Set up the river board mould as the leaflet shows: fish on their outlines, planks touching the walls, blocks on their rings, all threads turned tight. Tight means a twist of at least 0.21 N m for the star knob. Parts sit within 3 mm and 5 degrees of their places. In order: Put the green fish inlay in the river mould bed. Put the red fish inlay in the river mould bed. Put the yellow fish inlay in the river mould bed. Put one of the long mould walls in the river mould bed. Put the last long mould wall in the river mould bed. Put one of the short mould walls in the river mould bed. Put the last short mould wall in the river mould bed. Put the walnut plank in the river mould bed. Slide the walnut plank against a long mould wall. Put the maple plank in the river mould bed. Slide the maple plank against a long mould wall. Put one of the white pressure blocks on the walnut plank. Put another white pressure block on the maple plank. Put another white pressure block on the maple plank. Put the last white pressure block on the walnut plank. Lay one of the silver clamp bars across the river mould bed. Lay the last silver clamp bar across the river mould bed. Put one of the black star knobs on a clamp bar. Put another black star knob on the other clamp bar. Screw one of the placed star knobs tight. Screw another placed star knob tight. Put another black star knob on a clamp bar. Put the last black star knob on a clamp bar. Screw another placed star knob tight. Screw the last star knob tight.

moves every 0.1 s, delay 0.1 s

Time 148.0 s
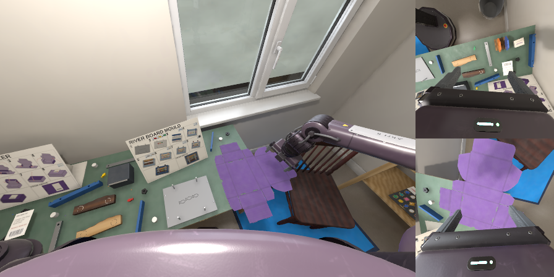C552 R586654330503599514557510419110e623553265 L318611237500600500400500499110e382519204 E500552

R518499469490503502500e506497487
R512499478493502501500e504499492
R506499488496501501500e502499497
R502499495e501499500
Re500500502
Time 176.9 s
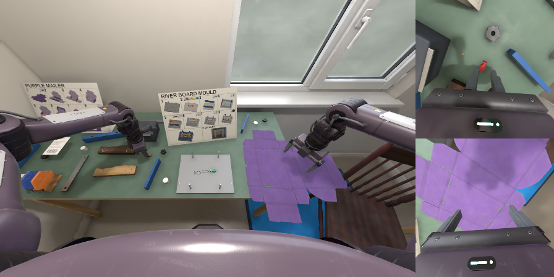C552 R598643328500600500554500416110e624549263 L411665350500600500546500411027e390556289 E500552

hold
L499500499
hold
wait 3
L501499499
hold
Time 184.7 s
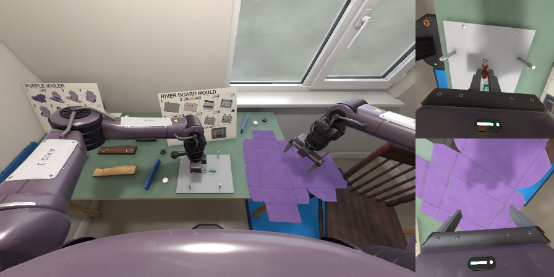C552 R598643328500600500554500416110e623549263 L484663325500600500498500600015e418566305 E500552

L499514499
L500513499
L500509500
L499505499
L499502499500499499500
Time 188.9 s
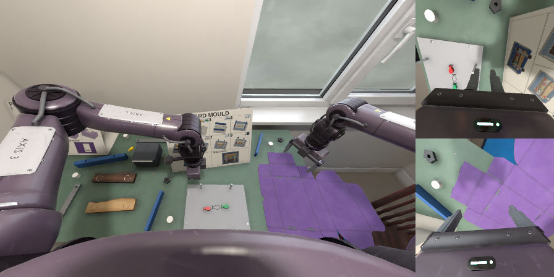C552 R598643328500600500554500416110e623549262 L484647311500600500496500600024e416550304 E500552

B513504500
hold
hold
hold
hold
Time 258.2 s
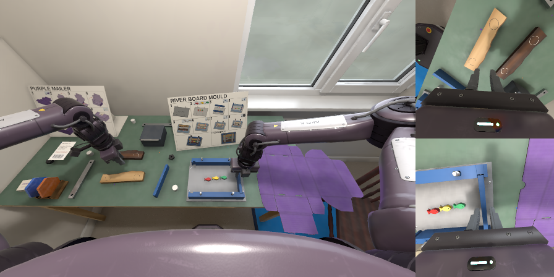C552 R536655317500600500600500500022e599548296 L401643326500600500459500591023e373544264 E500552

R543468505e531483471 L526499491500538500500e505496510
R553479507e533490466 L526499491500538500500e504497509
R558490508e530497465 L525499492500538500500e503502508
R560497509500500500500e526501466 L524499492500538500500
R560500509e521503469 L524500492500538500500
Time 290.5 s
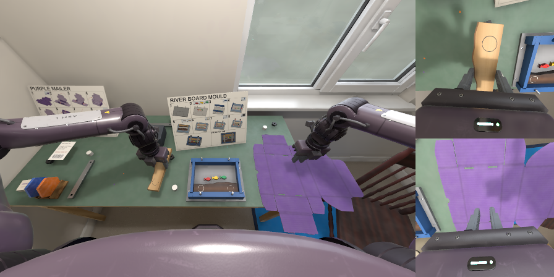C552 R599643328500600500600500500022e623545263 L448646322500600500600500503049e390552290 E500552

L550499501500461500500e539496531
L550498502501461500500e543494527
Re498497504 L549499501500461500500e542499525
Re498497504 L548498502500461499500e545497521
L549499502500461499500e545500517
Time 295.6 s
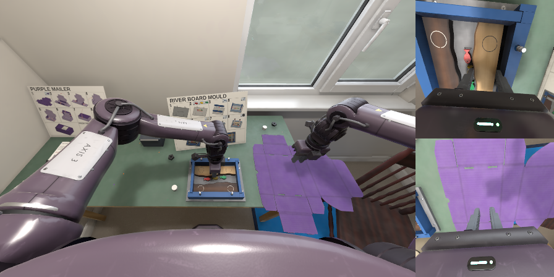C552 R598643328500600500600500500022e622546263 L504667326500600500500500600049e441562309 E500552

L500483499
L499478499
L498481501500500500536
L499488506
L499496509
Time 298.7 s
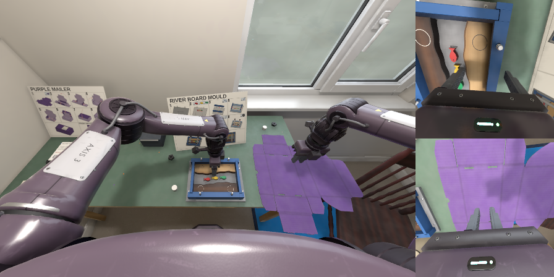C552 R598643328500600500600500500022e622546263 L504666334500600500500500600092e444561309 E500552

L498482498501500500460
L497469497500501500460
L489465493500505500460
L476470485500511500460e473476500
L462480478500517500463e462478497
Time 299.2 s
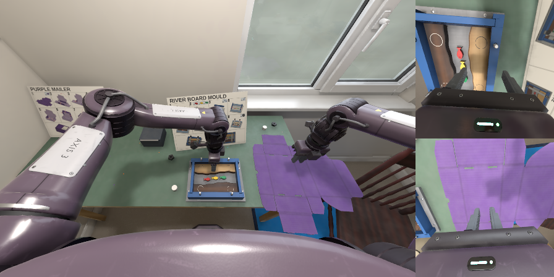C552 R598643328500600500600500500022e622546263 L501653331500600501506499600067e435552310 E500552

L452491472500522500500e454484493
L446498467499525500500e449489488
Re498498504 L444500466499526500500e451490484
L446507468500525500500e453494481
L449516470500523500500e461501481
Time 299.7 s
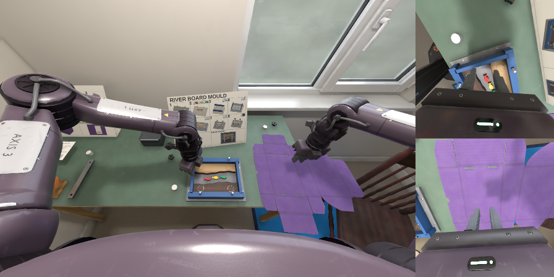C552 R598642328500600500600500500022e623545263 L474649316500600501548499588037e408544302 E500552

L457524474499519501500
L469526481500515500500e477517487
L481523488500509500500e483521490
L490514494500504500500e492513495
L496506498e499504500
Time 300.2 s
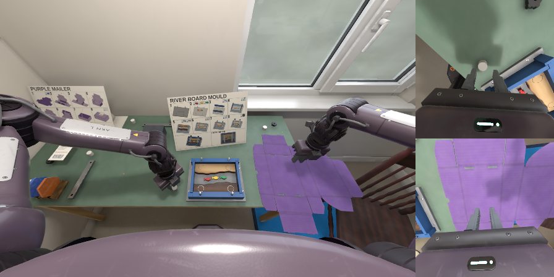C552 R599643328500600500600500500022e623545264 L457662305500600500570500571037e396552295 E500552

Le501501501
hold
hold
hold
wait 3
L499505499
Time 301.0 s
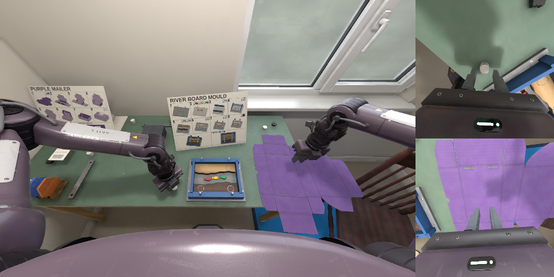C552 R599643328500600500600500500022e623545264 L457663305500600500571499571037e396552295 E500552

L499511499
L499517499
L499520498
L499514499500500500500
L499506500e500509499
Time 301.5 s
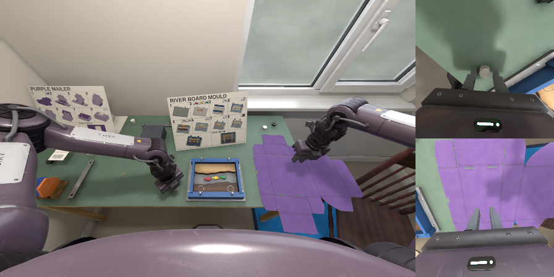C552 R599643328500600500600500500022e623545264 L457671305500600500571500571037e398557296 E500552

hold
L499500498
hold
L499500499500500500483
hold
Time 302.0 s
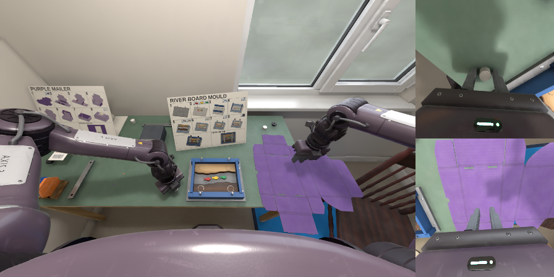C552 R599643328500600500600500500022e623545264 L457672305500600500571500571037e397558296 E500552

hold
hold
hold
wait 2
L500499499500500500494
hold
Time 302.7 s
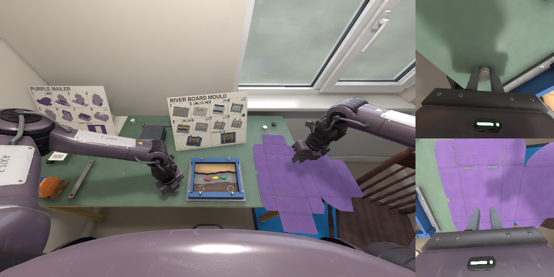C552 R599643328500600500600500500022e623545264 L457671305500600500571500571024e397558296 E500552

hold
hold
L499497499
L500491499
L504480499500502500500
L510469499500504500500
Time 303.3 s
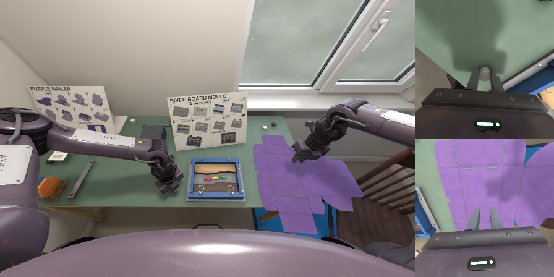C552 R599643328500600500600500500022e623545264 L458667305500600500572500570024e397556296 E500552

L524463499500508500500
L537462498500513500500
L548467498500516501500e542482523
L554476497500518501500e553487524
Re500501501 L557487497500519500500e555495520
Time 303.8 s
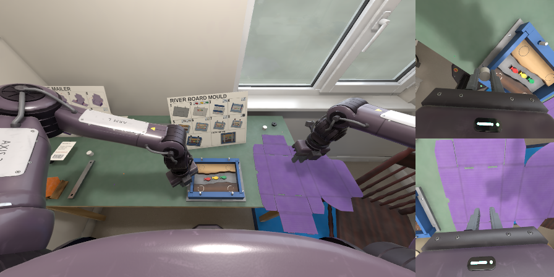C552 R599643328500600500600500500022e623545264 L479650305499600500587501550024e414548305 E500552

L557495497500519499500e554499515
L556498497500519499500
L555500497500519499500
L553505497500518500500
L548510497500516500500
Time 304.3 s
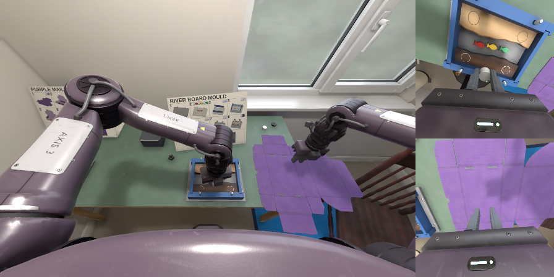C552 R598643328500600500600500500022e622546264 L510650304499600500599501516024e444549310 E500552

L537516498500513499500
L526518498501510499500
L514513499501505499500
L506507499500502499500
L501503499
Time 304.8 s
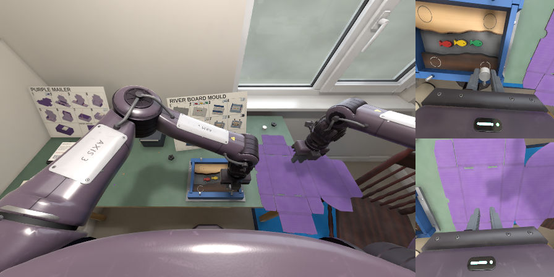C552 R598643328500600500600500500022e622546264 L523657303500600500600500500024e457554308 E500552

hold
hold
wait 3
L499503500
L498508500501500500500
L498511500
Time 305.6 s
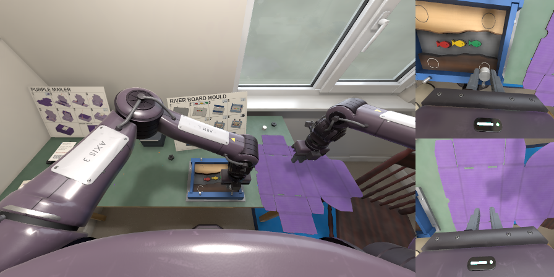C552 R598643328500600500600500500022e622546264 L523659304500600500600500500024e458555308 E500552

L499512500
L500511499
L499507499
L499504499
L499502499
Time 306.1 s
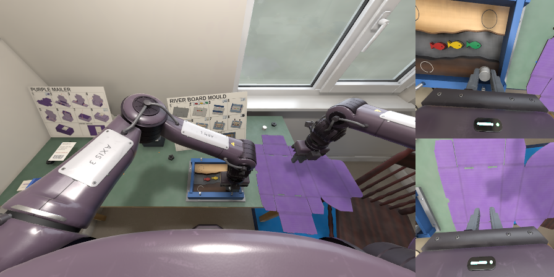C552 R598643328500600500600500500022e622546264 L523664304500600500600500500024e459558307 E500552

L499501499
hold
hold
L499500499500500500510
L499500499500500500507
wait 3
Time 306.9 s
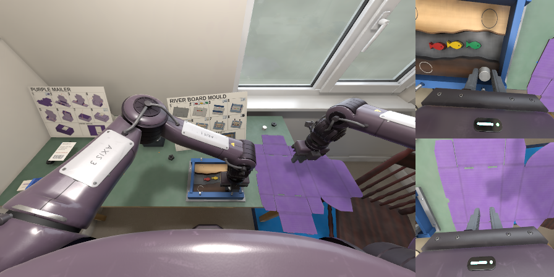C552 R598643328500600500600500500022e622546264 L523665304500600500600500500034e459558307 E500552

hold
hold
hold
R499496499 L499495499
R499491499 L499488499
R499484499 L499474499e499483502
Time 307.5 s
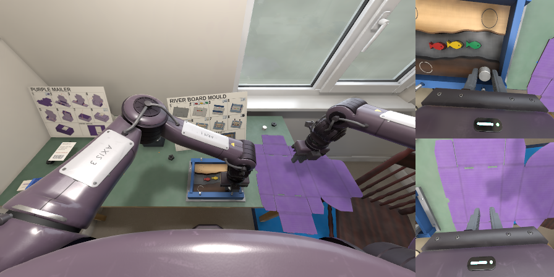C552 R598642328500600500600500500022e622545263 L523663304500600500600500500031e459557307 E500552

R499480498 L499462499
R499483498 L499457499
R499489499 L499460499
R499495499 L499471499
L499484499
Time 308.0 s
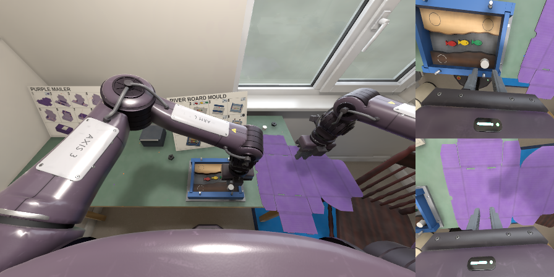C552 R598635328500600501600500500022e623544262 L523643304500600501600500500031e455545308 E500552

R499499499 L499493499
hold
hold
hold
B502501500
B508504500
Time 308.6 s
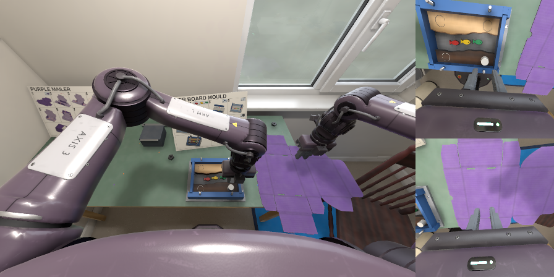C552 R598634328500600500600500500022e623544262 L523641304500600500600500500031e455544308 E500552

B517508500
B526512500
B533515501
B539518501
B544521500
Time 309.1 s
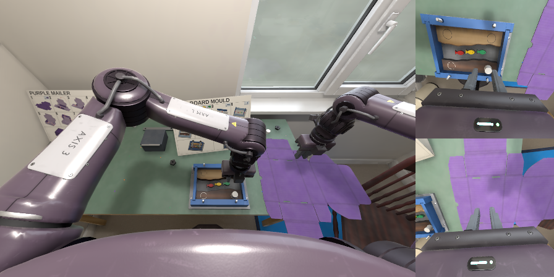C552 R598635329500600500600500500022e621544265 L523641304500600500600500500031e453544311 E500552

B547522500
B547522500
B547522501
B545522501
B542520500
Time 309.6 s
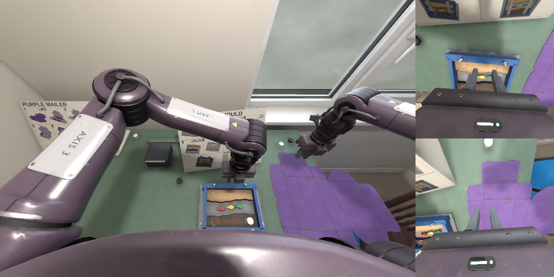C552 R598635328500600500600500500022e622544264 L523641303500600500600500500031e454544310 E500552

B536517500
B529514500
B522510500
B514506500
hold
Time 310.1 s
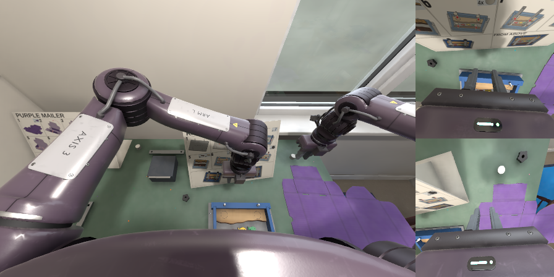C552 R599634327500600500600500500022e624544260 L524641303500600500600500500031e456544308 E500552

hold
L499498498500500500505 B500500500
L495495501500501500500
L489490506500502500500e491485500
L476478511500505499500e481471498
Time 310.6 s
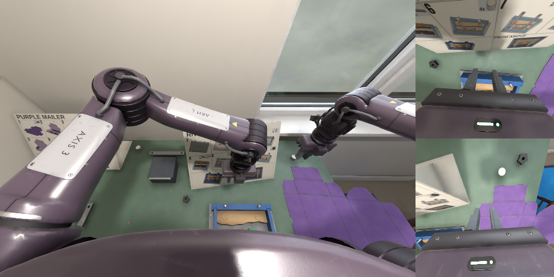C552 R598635328500600500600500500022e623544262 L522639304500600500600500499036e453541309 E500552

L463465516500508500500
L452458520500511500500
L445456523500512500500
L443455525500513500500e449461480
L443456525500514500500e454461473
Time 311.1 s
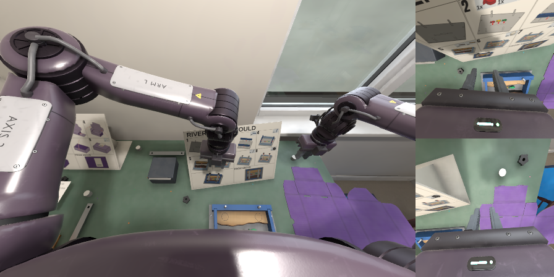C552 R598634328500600500600500500022e623544261 L499619315500600501598500481036e427522302 E500552

L444459525500513501500e457472473
L443464525499513501500e461483475
L442477525499513500500e466491478
L442492526500513500500
L443508526500513501500
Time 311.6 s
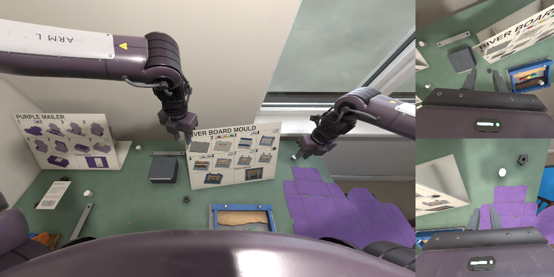C552 R598634328500600500600500500022e623544262 L468602329501600500590499457036e405513289 E500552

L443521526500513501500
L443531525500514500500
L443537525501514500500
L442539525501513501500e485526503
L443539525501513501500e487532506
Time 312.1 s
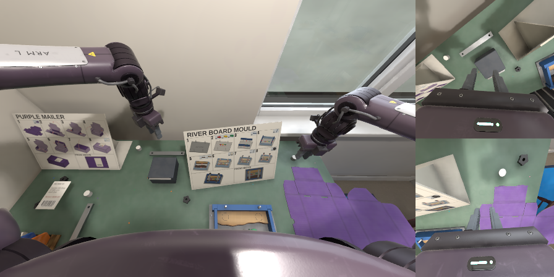C552 R599634328500600500600500500022e624544261 L437617343501600500576499435036e394523286 E500552

L443540526501513500500e489535506
L443540526501513500500e494536508
L445539525501513501500e500536511
L450538522501512501500e506533513
L460533518501510500500e509530513
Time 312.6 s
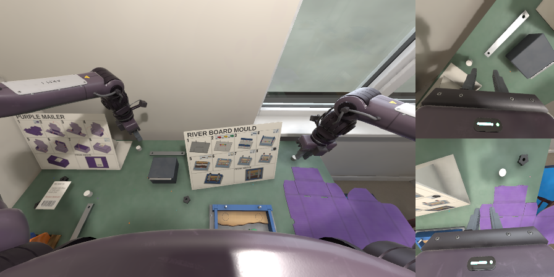C552 R599635328500600500600500500022e624544261 L406639357500600500558500419036e392542290 E500552

L471525514501507500500e511527512
L484515508501504500500e510517509
L493508503501502500500e507508506
hold
hold
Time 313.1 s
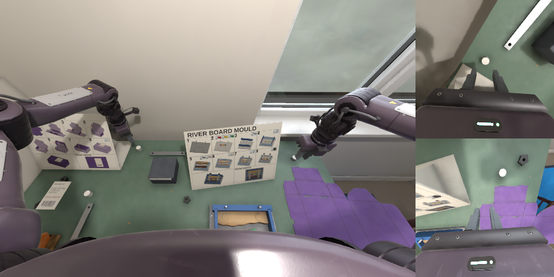C552 R599635327500600500600500500022e624544261 L394650362500600500550500414036e394550293 E500552

hold
L500499499500500500500
hold
hold
hold
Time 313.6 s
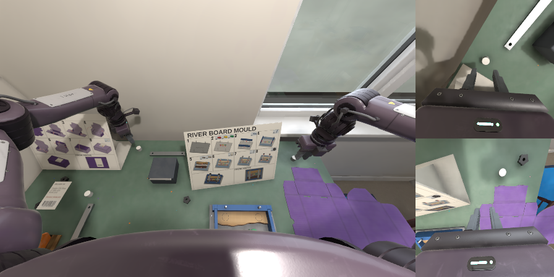C552 R599635328500600500600500500022e624544261 L395650363500600500550500414036e394550293 E500552

hold
hold
hold
hold
L501500499
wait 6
L500508498500508500500
L501518498500515500500
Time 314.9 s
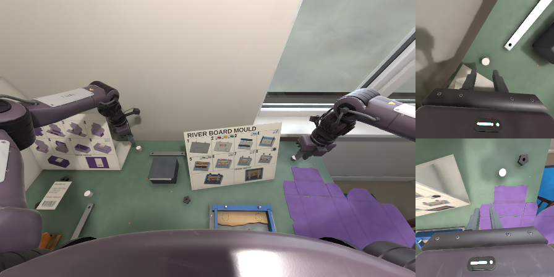C552 R599635328500600500600500500022e624544261 L395651363500600500546500411036e395550294 E500552

L502523497500517500500
L501522498500516500500
L500524498500510501500
L501525498
L500526498
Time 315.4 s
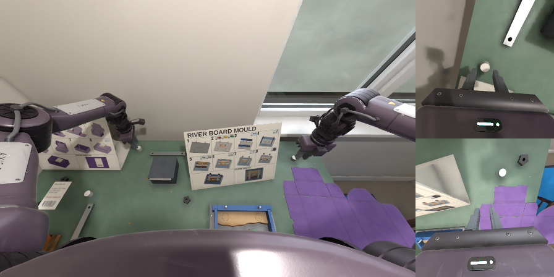C552 R599635328500600500600500500022e624544261 L396665362499600500526500403036e399557296 E500552

L500524499
L500516498
L499507498
hold
hold
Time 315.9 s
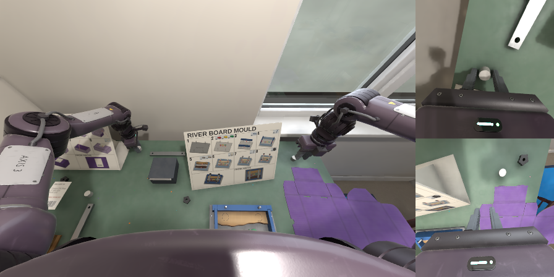C552 R599635328500600500600500500022e624544261 L395672362499600500526500403036e401562298 E500552

L500499499500500500483
L500499499
hold
hold
hold
hold
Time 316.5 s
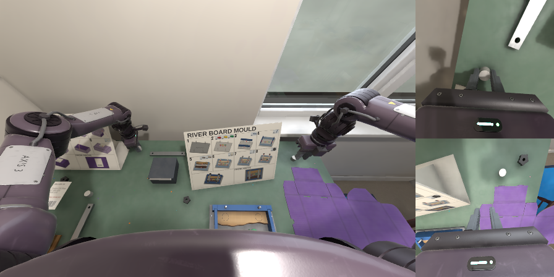C552 R599635328500600500600500500022e624544261 L396672362499600500526500403025e402562298 E500552

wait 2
L500495498
L501489498
L505477495501498500500
L511466490500496500500
L523459480500492499500
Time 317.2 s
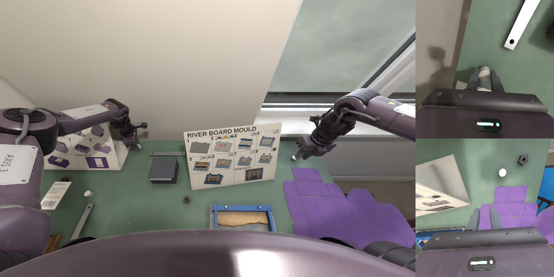C552 R599635328500600500600500500022e624544261 L398663360499600500529501404025e396555294 E500552

L535456472500489499500
L544455466499487500500
L549456463499485500500
L550460463499484500500
L549465462499484499500e498487495
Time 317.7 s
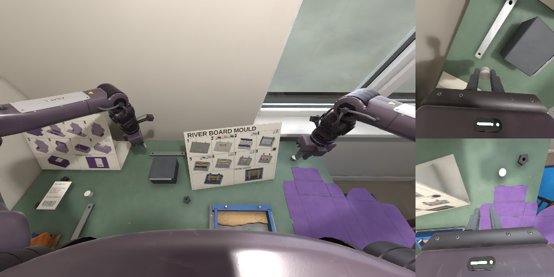C552 R599635328500600500600500500022e624544262 L422640344499600501552501415025e385544284 E500552

L549476462499484499500e506483502
L549488462499484500500e510487508
L550496462499485500500e513494513
L550499462499485499500e520492517
L549500462499484499500e523492519
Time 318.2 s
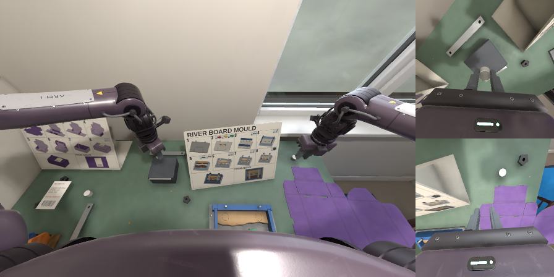C552 R599635328500600500600500500022e624544261 L449632323500600500574500433025e390537288 E500552

L548500463500484500500e527497522
L549500462500484500500e532500524
L549500462500484499500e539492523
L549500462500484499500e545492523
L548500463500485500500
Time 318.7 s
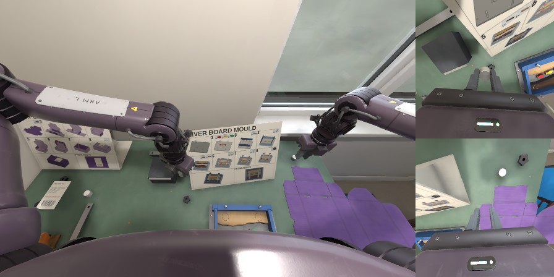C552 R599634328500600500600500500022e623544261 L476632304500600501591501458025e409534300 E500552

L548504463500484500500
L548509463500484499500e558505516
L547519463500484499500e565505511
L546529464500485499500
L541536468500487499500
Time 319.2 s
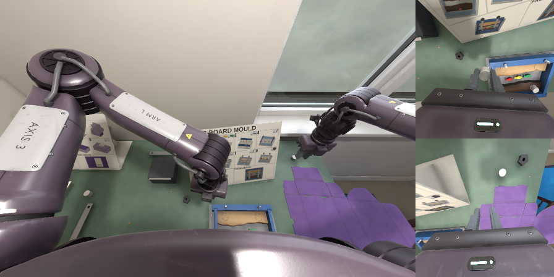C552 R598635328500600500600500500022e623544262 L503641284499600500599501486025e442539309 E500552

L534537473500489500500
L523531481500492499500e531533497
L513524488500495499500e516526497
L505515495
L501507498
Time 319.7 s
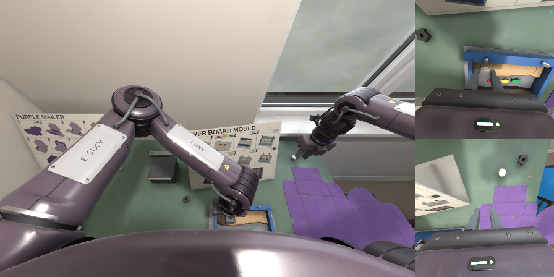C552 R598634328500600500600500500022e623544262 L515656275500600500600500499025e458554308 E500552

L499502499
L499500499
hold
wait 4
L498499500
hold
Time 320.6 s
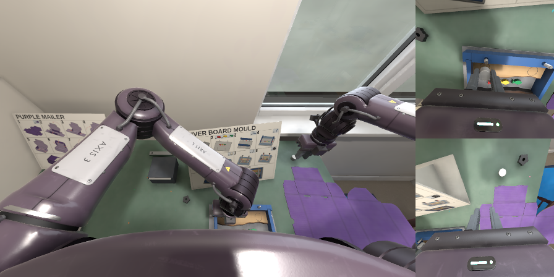C552 R598634328500600500600500500022e623544262 L515657275500600500600500499025e458554308 E500552

hold
L499500499
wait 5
L500504497
L500508496
L500511496
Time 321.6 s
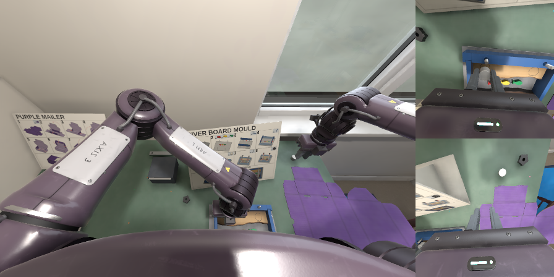C552 R598634328500600500600500500022e623544262 L515659275500600500600500499025e459555308 E500552

L500512497
L499510499
L499507499
L499505499
L499503499
